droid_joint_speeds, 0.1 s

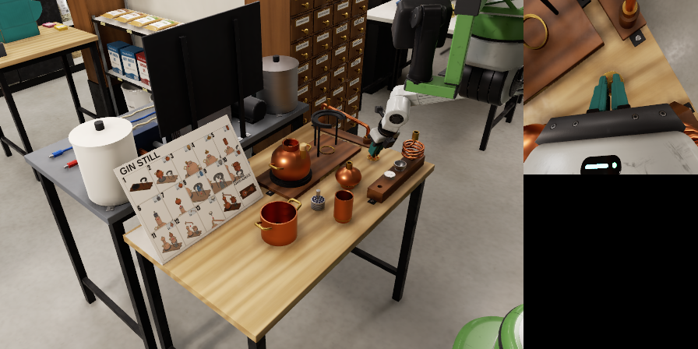R joints 102 72 -114 100 -134 54 51, 661 -350 41, 34 -25 -90, -59 -80 0, 10. Torso joints 435. Base. Camera 278 1081 921, 43 -71 -56, -87 -50 -4

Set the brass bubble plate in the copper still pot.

[-0.21, 0.14, 0.23, 0.30, 0.12, 0.31, 0.11, 1.00, 0.000, 0.000, 0.000, 0.00]
